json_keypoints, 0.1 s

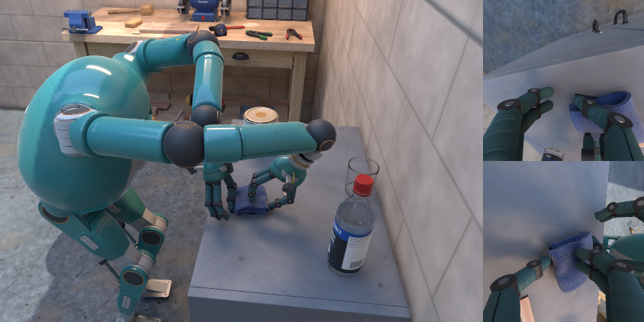R 539 -246 34, -50 0 -86, -86 0 50, 39, tips 0 -29 145, 12 27 146, -12 27 147. L 447 -282 23, 23 -28 -93, 34 92 -19, 30, tips 0 24 146, 12 -23 147, -12 -23 147. Camera 554 -989 683, -8 81 -58, 99 10 1
{"right": {"points": [599.2, -245.6, 137.6, 564.0, -246.1, 19.2, 513.4, -245.9, 48.7], "thumb": [0.0, -28.5, 145.3], "index": [11.5, 27.2, 146.3], "middle": [-11.5, 27.2, 146.5]}, "left": {"points": [419.1, -248.7, 134.7, 455.5, -259.3, 18.1, 438.7, -305.6, 27.9], "thumb": [0.0, 24.3, 145.5], "index": [11.5, -23.1, 146.8], "middle": [-11.5, -23.0, 146.6]}}

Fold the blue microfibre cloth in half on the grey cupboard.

{"right": {"points": [604.3, -246.0, 151.6, 567.7, -246.5, 34.0, 519.9, -246.3, 61.9], "thumb": [0.0, -26.7, 145.0], "index": [11.5, 25.2, 146.3], "middle": [-11.5, 26.1, 146.5]}, "left": {"points": [419.6, -248.9, 132.9, 456.0, -259.3, 16.2, 438.8, -306.3, 26.2], "thumb": [0.0, 25.3, 146.0], "index": [11.5, -23.0, 146.8], "middle": [-11.5, -23.3, 147.0]}}
